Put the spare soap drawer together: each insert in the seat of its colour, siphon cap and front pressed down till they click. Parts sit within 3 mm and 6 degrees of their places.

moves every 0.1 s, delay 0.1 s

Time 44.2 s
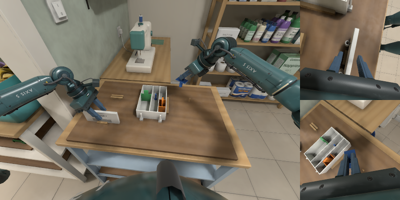C543 R535581378458580543572500570007e596553292 L445609339542591495488500401040e378558280 E507543

R469502502500529500500
R469502502500529500500
R469502501500529500500
R470502501500529500500
R472502500500527500500
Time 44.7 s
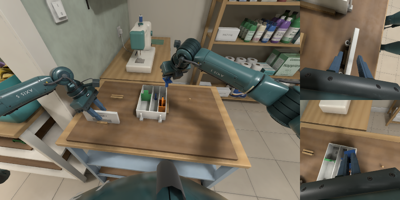C543 R518582379485580558597500524007e582552299 L445609339542591495488500401040e378558280 E507543

R477506500500522500500
R483513499500516500500
R490518499500510500500
R495519500
R498517500500501500500
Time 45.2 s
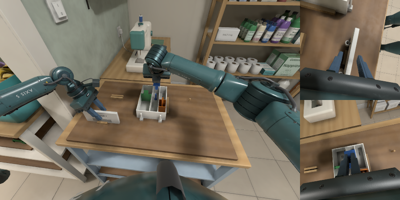C543 R507587379507580560599500489007e564552303 L445609339542591495488500401040e379558280 E507543

R500510500
hold
hold
hold
R501502500
R501504500
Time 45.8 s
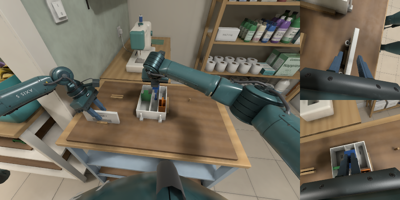C543 R507591379507580560599500488007e563554303 L445609339542591495488500401040e378558280 E507543

R501506501
R500506501
R499506500
R500505500
R500505500
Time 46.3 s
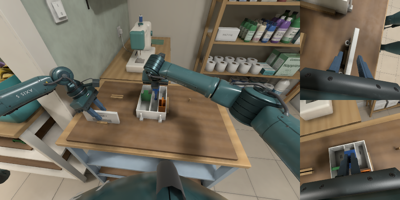C543 R507594379507580559599500488007e563555302 L445609339542591495488500401040e378558280 E507543

R500506500499501500500
R500506500
R500506500
R500506499
R500506499
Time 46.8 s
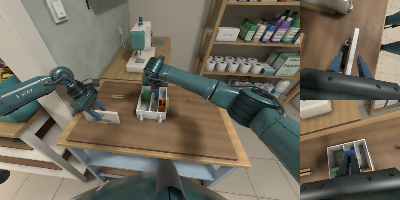C543 R507597379508581559599500487007e563557302 L445609339542591495488500401040e378558280 E507543

R500506500
R500506500
R500505500
R500505500
R500506500
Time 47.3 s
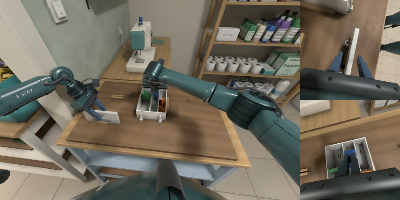C543 R507600379508581559599500487007e563558302 L445609339542591495488500401040e378558280 E507543

R500506500
R500506500
R500506500
R500506500
R500508500
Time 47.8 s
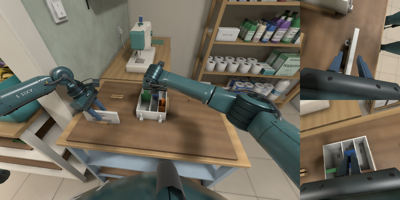C543 R507603379508580559599500487007e562559302 L445609339542591495488500401040e378558280 E507543

R500510500
R500513500
R500515500
R500518500
R500520500
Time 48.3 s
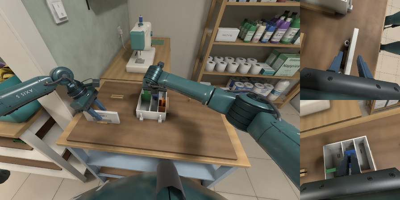C543 R507603380508579560599500487007e562560302 L445609339542591495488501401040e378559280 E507543

R500502502500500500500
R500502501499500500500
hold
hold
hold
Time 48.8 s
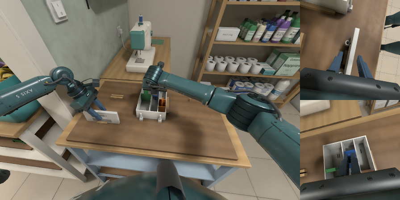C543 R507603379508579560599500487007e563560302 L445609339542591495488500401040e378558280 E507543

hold
hold
hold
hold
R500502499498500500510 L500501500500500500460
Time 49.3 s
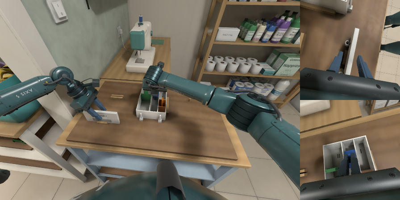C543 R507603380508579560599500487007e563560302 L445609339542591495488500401040e378558280 E507543

R500502499498500500506
hold
R500500500500500500497
hold
hold
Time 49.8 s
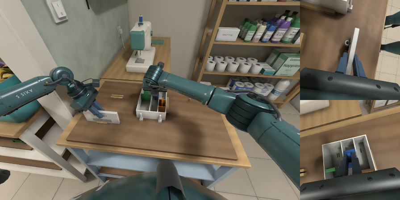C543 R507604379508580559599500487010e562560301 L445609339542591495488500401012e378558280 E507543

hold
hold
R500493499 L500493500
R500482497500500500503 L501482500
R503473494 L508472499
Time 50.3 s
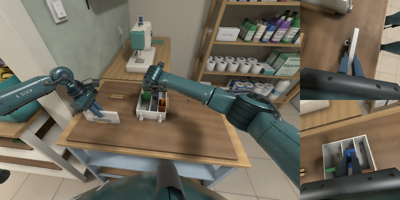C544 R507603379508580559599500487010e563559301 L445608338542591495488500401011e378558280 E507543

R508470490 L521468499
R518474485500499500500 L536471498
R532483478499498500500 L549478497
R543488473499498500540 L557486495
R548490470500498500540 L561493495
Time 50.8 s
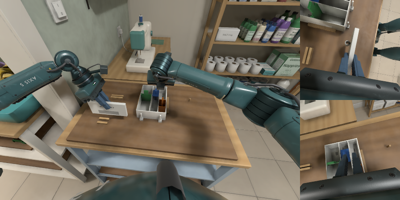C543 R515590372507580559599500489013e574555301 L459594338542591495488500401011e384557288 E507543

R549491468500498500540 L561498495
R550491468499498500540 L561500495
R547492470499498500540 L556501496
R541493474499498500540 L548502497
R531495480499498499532 L534506500
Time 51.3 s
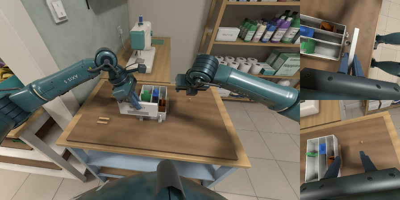C543 R540585355504580559600500492058e602554288 L491592335542591495488500401011e404561304 E507543

R522496486 L518511504
R513498492 L506511505
R506499497
hold
L500500500
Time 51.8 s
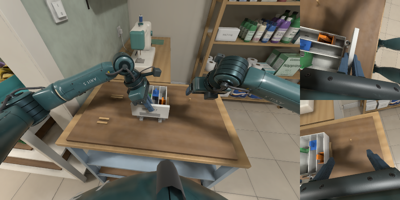C543 R550583349504581559600500494090e612553279 L501596336542591495488500401011e412563307 E507543

hold
L500501500499500500500
L500503500
L501505500
L501506500
L500506500
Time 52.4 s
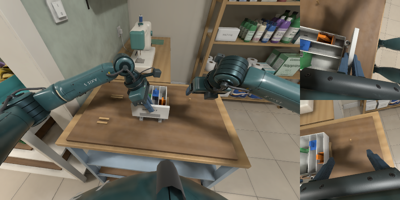C543 R550583349504581559600500494090e612553279 L501597336542591495488500401011e412564307 E507543

L500506500
L500506500
L500506500
L500506500
L500505500
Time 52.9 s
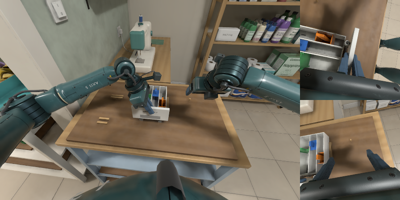C543 R550583349504581559600500494090e612553279 L501600336542591495488500401011e412565306 E507543

L500505500
L500505500
L500506500
L500506500
L500506500
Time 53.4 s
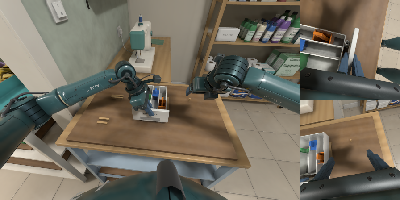C543 R550583349504581559600500494090e612553279 L501603336542591495488500401011e412567306 E507543

L500505500
L500505500
L500506500
L500506500
L500506500
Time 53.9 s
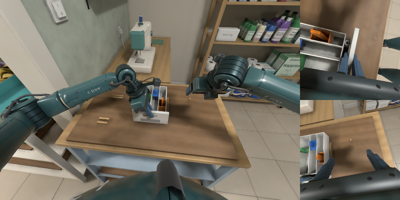C543 R550583349504581559600500494090e612553279 L501607336542591495488500401011e412568305 E507543

L500505500
L500505500
L500506500
L500508500
R500501500 L500510500
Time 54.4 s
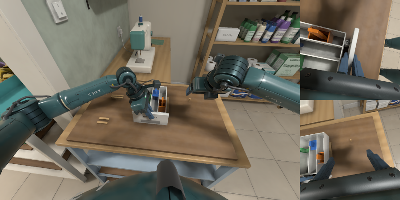C543 R550583349504581559600500494090e612553279 L501609336542591495488500401011e412569305 E507543

L500512501
L500514501
L500517501
L500519501
L500501501
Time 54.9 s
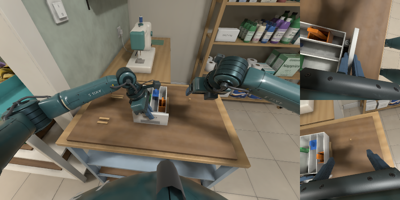C543 R550583349504581559600500494090e612553280 L501609337542590495488500401011e412569305 E507543

hold
hold
hold
hold
hold
